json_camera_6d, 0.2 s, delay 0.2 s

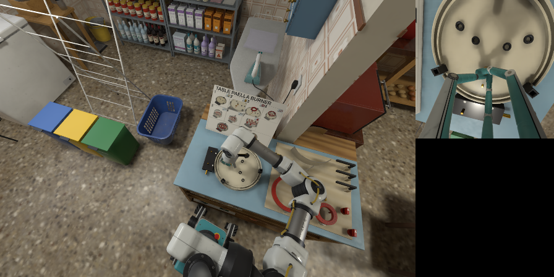R 127 148 1000, 8 38 92, -56 78 -28, 10, tips 0 2 195, 0 -19 191, 10 8 194. Base. Camera 1797, 0 -47 -88
{"arm": {"position": [0.127, 0.148, 1.000], "rotation": [0.822, 0.498, -0.277, -0.565, 0.778, -0.277], "gripper": 0.010, "thumb": [0.000, 0.002, 0.195], "index": [0.000, -0.019, 0.191], "middle": [0.010, 0.008, 0.194]}, "base": [0.000, 0.000, 0.000]}

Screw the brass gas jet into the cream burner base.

{"arm": {"position": [0.129, 0.149, 0.998], "rotation": [0.864, 0.435, -0.253, -0.497, 0.817, -0.293], "gripper": 0.022, "thumb": [0.000, 0.015, 0.191], "index": [-0.015, -0.009, 0.189], "middle": [0.017, -0.010, 0.188]}, "base": [0.000, 0.000, 0.000]}
